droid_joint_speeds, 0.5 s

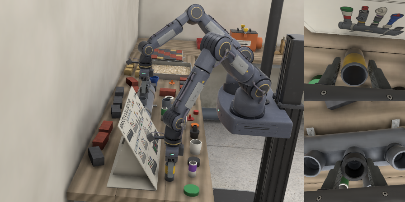R joints -11 54 2 76 -25 58 28, 560 -97 154, 1 0 -100, 0 -100 0, 43. L joints 28 43 -19 92 -4 33 -38, 396 491 42, 0 0 -100, 0 -100 0, 51. Torso joints 564. Base. Camera 415 1753 859, 5 -92 -38, -100 -7 5

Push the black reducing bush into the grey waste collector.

[-0.03, -0.09, 0.01, 0.01, 0.02, 0.07, 0.00, 0.49, 0.01, -0.01, 0.00, 0.01, 0.00, 0.00, -0.01, 0.90, 0.000, 0.001, 0.000, 0.001]
